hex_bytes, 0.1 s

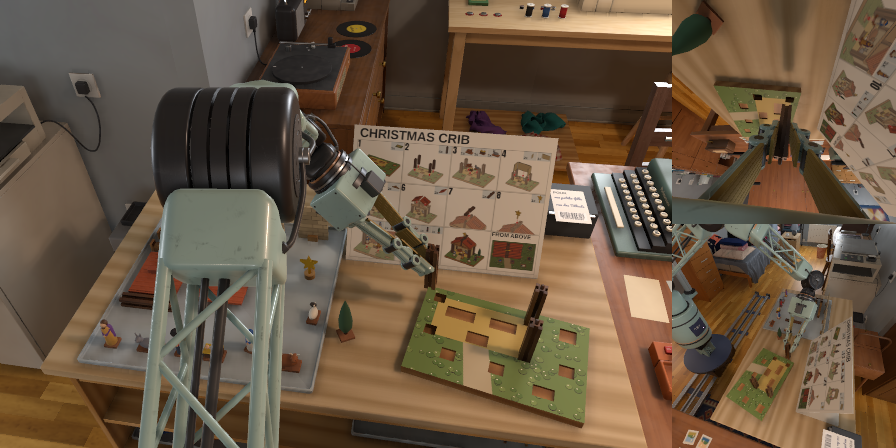R 151 755 732, 70 68 -22, 37 -7 93, 21. Base. Camera 888, -1 67 74, 100 2 0

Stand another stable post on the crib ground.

83181386D7FE7D9804FF7800800800
